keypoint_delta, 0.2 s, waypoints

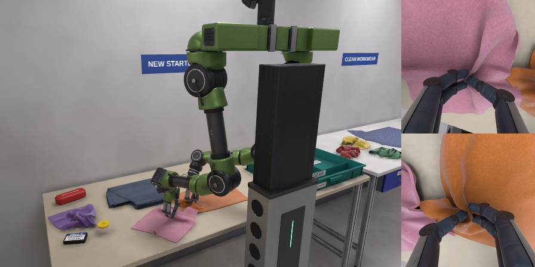R -44 782 1396, 0 100 0, 57 0 82, 1, tips 0 -9 142, 12 8 144, -12 10 144. L -137 782 1262, 0 100 0, 57 0 82, 0, tips 0 6 142, 12 -7 144, -12 -7 144. Base. Camera 815, 0 28 96, 100 0 0

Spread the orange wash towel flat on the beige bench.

R503500503502501504497501497t500524486i500481491m500479490 L495501493502499502496499495t500476484i500519490m500520489 B500500500
